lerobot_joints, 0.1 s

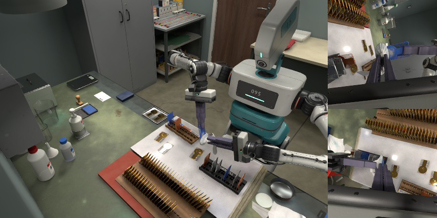R joints 118 37 -89 97 112 -86 57, 474 -95 267, 18 26 -95, 12 -96 -24, 1. L joints 75 47 -78 109 130 -29 33, 465 -45 198, 12 -96 -26, -5 -26 96, 10. Torso joints 250. Base. Camera 1140 313 942, -57 -55 -60, -68 73 -3
{"right_j1.pos": 118.1, "right_j2.pos": 36.9, "right_j3.pos": -89.3, "right_j4.pos": 96.6, "right_j5.pos": 112.3, "right_j6.pos": -86.0, "right_j7.pos": 57.3, "right_grip.pos": 1, "left_j1.pos": 74.6, "left_j2.pos": 46.8, "left_j3.pos": -78.4, "left_j4.pos": 108.5, "left_j5.pos": 130.2, "left_j6.pos": -29.1, "left_j7.pos": 32.8, "left_grip.pos": 7, "t1.pos": 250.0, "forward.pos": 0.0, "left.pos": 0.0, "turn_left.pos": 0.0}

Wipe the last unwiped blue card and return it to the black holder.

{"right_j1.pos": 118.0, "right_j2.pos": 37.0, "right_j3.pos": -89.0, "right_j4.pos": 96.7, "right_j5.pos": 112.8, "right_j6.pos": -85.7, "right_j7.pos": 57.2, "right_grip.pos": 0, "left_j1.pos": 76.7, "left_j2.pos": 48.4, "left_j3.pos": -82.0, "left_j4.pos": 113.6, "left_j5.pos": 128.4, "left_j6.pos": -24.8, "left_j7.pos": 35.8, "left_grip.pos": 0, "t1.pos": 250.3, "forward.pos": -0.1, "left.pos": 0.0, "turn_left.pos": 0.0}
